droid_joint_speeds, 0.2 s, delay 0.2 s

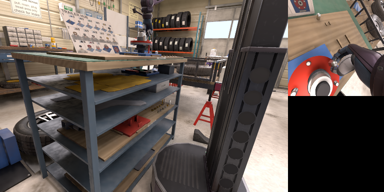R joints 72 48 -110 98 62 -72 147, 440 -228 985, -3 38 -93, 7 -92 -38, 15, tips 10 24 104, 20 52 105, 5 51 104, -8 33 50, -18 33 46. Torso joints 893. Base. Camera 131 707 891, 28 -91 -30, -95 -31 5

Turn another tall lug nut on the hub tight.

[0.08, 0.12, -0.18, 0.17, -0.48, 0.41, -1.61, 0.61, 0.006, -0.027, 0.005, 0.001, 0.026, 0.000, 0.000, 0.026, 0.005, 0.000, 0.000, 0.006, 0.001, 0.000, 0.005, 0.000, 0.000, 0.000, 0.00]
